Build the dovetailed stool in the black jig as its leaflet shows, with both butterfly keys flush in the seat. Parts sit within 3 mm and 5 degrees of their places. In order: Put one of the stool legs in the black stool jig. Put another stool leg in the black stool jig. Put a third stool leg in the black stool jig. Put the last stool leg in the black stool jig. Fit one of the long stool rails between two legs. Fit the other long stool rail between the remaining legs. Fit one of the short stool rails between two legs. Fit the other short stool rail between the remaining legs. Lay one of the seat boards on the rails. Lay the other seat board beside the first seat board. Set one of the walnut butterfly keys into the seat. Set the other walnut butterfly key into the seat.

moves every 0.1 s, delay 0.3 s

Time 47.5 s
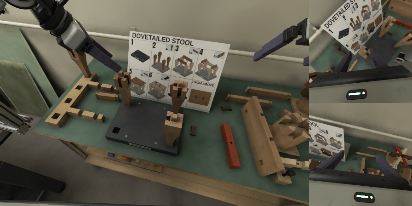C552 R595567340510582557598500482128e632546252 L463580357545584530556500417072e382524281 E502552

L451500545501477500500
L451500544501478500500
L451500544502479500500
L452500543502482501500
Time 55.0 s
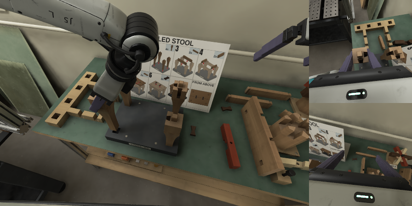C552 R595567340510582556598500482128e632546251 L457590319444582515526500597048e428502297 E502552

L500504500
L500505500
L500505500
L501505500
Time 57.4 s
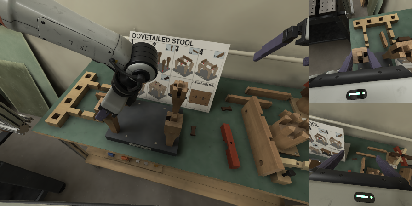C552 R595567340510582556598500482128e632546251 L457602319444582515526500597053e430508301 E502552

hold
R506504506500503500460 L500488500
R511510511499508500460 L499474500
R515520513497516501460 L497459502500502500500
R517527514496524501500 L491450505500505500500
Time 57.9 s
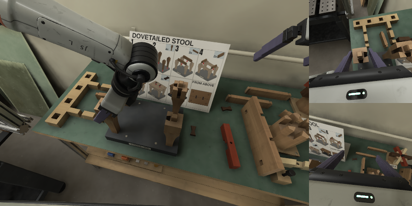C552 R595567340510582556598500482128e632546251 L457602319444582515526500597066e430508301 E502552

R518530514496528501460 L474454512500513500500
R517529512497530501460 L458466520500522500500
R515529511497530502460 L448477524500526500500e436496465
R515530511497530503479 L446484525500527501500e433506460
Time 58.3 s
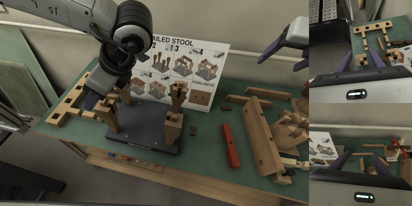C552 R602577346523585548590500456082e628550258 L454583321446582519532499595066e424500296 E502552

R515531510497530503500e483503522 L446486525500528501500e433517455
R513531510497529503500e482501521 L446487525500528501500e436527450
R511531509498529504500e482501520 L446487525500528501500e442542450
R510533507499529504500e482502519 L447487525500527501500e452550452
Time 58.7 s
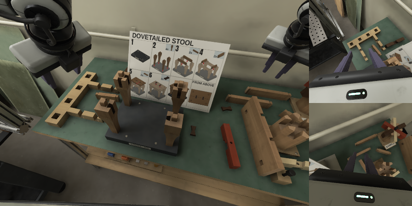C552 R609590351537588529561500421032e621555269 L432573332457582538566499575066e397498281 E502552

R509533506500529504500e480504518 L447488524500525501500e466545456
R507534506500529504500 L449490522500523501500e478534464
R505536504500529504500 L460497516501515501500
R503537503501526504500 L473505511501507501500
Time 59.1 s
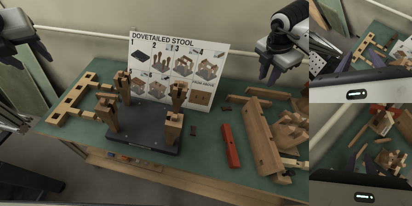C552 R614604354540591508521499402032e613555278 L409567343476582551590499543066e371514260 E502552

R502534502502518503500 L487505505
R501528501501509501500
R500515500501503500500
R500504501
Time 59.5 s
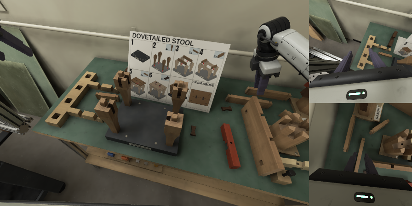C552 R616618356535593493484499401032e603558286 L394567349486582555597499525066e365526249 E502552

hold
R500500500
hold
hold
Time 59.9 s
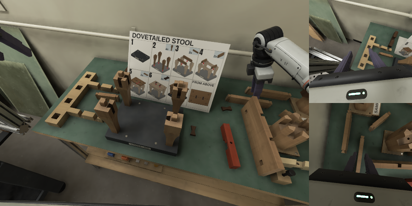C552 R616625356533594492475500403032e600561287 L393567349486582556597500525066e365526249 E502552

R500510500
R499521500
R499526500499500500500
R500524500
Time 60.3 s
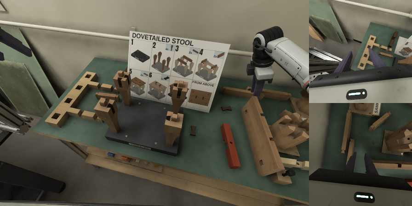C552 R616625356533594492476500403032e600561287 L393567349486582556597500525066e365526249 E502552

R500520500
R500515500
R500508500
hold
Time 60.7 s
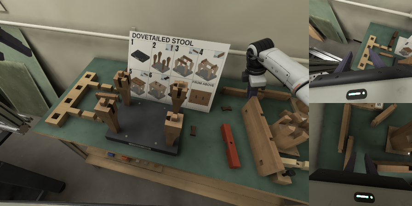C553 R616636356533594491475499403032e597564287 L393567349486582556597500525066e365526249 E502552

R500500500
R500500500500500500468
hold
hold
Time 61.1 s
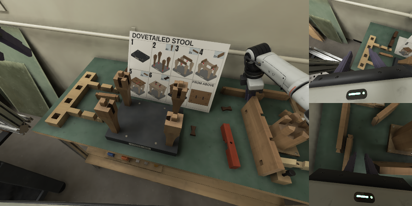C552 R616639356533594491475500403032e596565288 L393567349486582556597500525066e365526249 E502552

hold
hold
hold
hold
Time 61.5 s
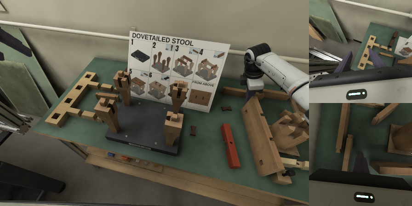C552 R616639356533594491475499403000e596565288 L393567349486582556597500525066e365526249 E502552

hold
R500491500
R500481501501500500500
R499472507506501499500 L500500500
R498468514512501497540
R496471522518501496540
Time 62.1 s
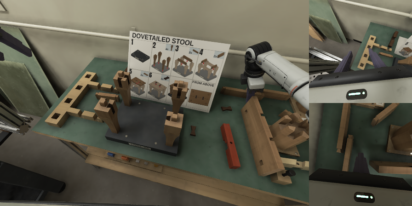C553 R616638356533594491476499403000e596565287 L393567349486582556597500525066e364526249 E502552

R494479528520501496540
R495491525516501496540
R496500518510501497524
R498504509505500499500
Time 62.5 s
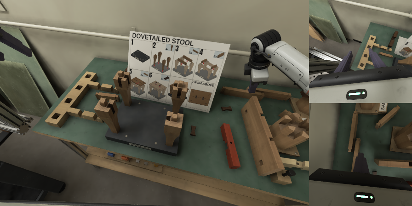C552 R615624363538592510475521406008e603563283 L393567349486582556597500525066e365526249 E502552

hold
L500500500
hold
hold
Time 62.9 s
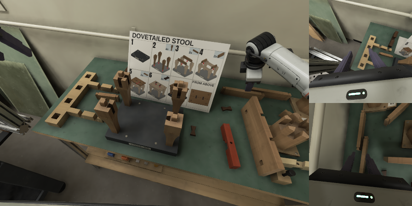C553 R614624370541588522475534409042e604564282 L393567349486582556597500525066e365526249 E502552

R500510500
R501520500
R500525500
R500524500
R500521500
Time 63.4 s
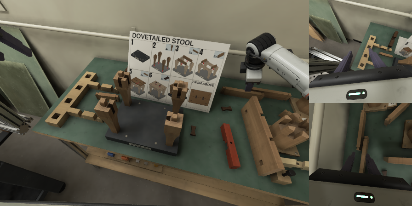C552 R614624370541588522475534409042e604565282 L393567349486582556597500525066e365526249 E502552

R500515500
R499508500
hold
hold
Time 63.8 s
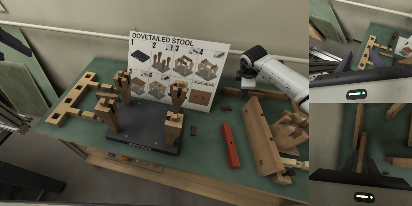C552 R614635370541588522475534409042e602569282 L393567349486582556597500525066e365526249 E502552

R500500500500500500460
R501500500500500500460
R500500500500500500460
R500500500500500500470
hold
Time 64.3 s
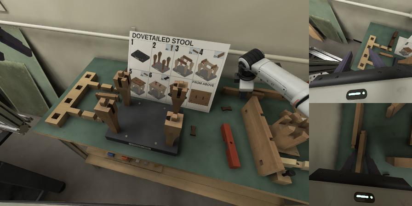C552 R614637370541588522475534409042e601569282 L393567349486582556597500525066e365526249 E502552

hold
hold
hold
hold
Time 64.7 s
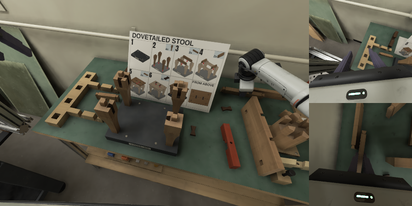C552 R614637370541588522475534409017e601569282 L393567349486582556597500525066e365526249 E502552

hold
R499491499
R499482498
R499476498
R497473497500499500500
R495461497499494500500
R492450496498489500500
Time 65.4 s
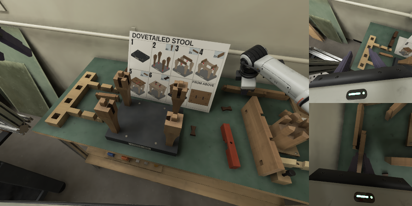C553 R613634369541588522475534409017e603568282 L393567349486582556597500525066e364526249 E502552

R488445495497481501500
R485446495497474501500
R482449495497470500500
R479453495496469499500
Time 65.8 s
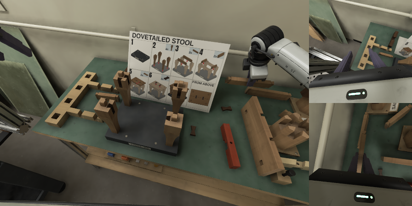C552 R610614368538589526487533407017e608563280 L393567349486582556597500525066e364526249 E502552

R476456495496469499500
R473457495496469499500
R470459493497469499500
R466462492497469499500
